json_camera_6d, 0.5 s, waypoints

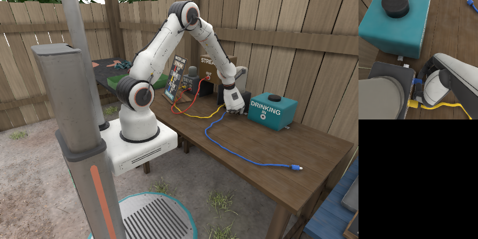R 353 -68 1259, 8 36 93, 41 84 -36, 2, tips 21 50 153, 26 82 156, 9 64 89, -14 61 79, -32 60 72. Base. Camera 579, -1 -88 -48
{"arm": {"position": [0.353, -0.068, 1.259], "rotation": [0.911, -0.404, 0.084, 0.406, 0.840, -0.361], "gripper": 0.002, "thumb": [0.021, 0.050, 0.153], "index": [0.026, 0.082, 0.156], "middle": [0.009, 0.064, 0.089], "ring": [-0.014, 0.061, 0.079], "little": [-0.032, 0.060, 0.072]}, "base": [0.000, 0.000, 0.000]}

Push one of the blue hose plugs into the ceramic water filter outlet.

{"arm": {"position": [0.351, -0.067, 1.259], "rotation": [0.896, -0.435, 0.095, 0.440, 0.831, -0.340], "gripper": 0.001, "thumb": [0.028, 0.074, 0.141], "index": [0.031, 0.057, 0.140], "middle": [0.009, 0.064, 0.089], "ring": [-0.015, 0.061, 0.079], "little": [-0.031, 0.060, 0.072]}, "base": [0.000, 0.000, 0.000]}
